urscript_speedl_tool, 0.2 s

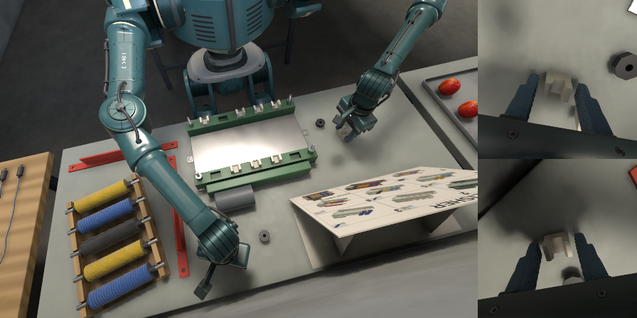R -71 641 43, -3 100 -8, -98 -1 21, 42. L 304 641 419, 0 100 0, -36 0 93, 46. Base. Camera 1491, -6 89 46, 100 7 0

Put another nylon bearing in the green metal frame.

speedl(in_tool([0.000, 0.000, 0.000, 0.00, 0.00, 0.00]), a=5) # right
rq_move(213) # right
speedl(in_tool([0.000, 0.000, 0.000, 0.00, 0.00, 0.00]), a=5) # left
rq_move(213) # left
set_base([0.000, 0.000, 0.00])
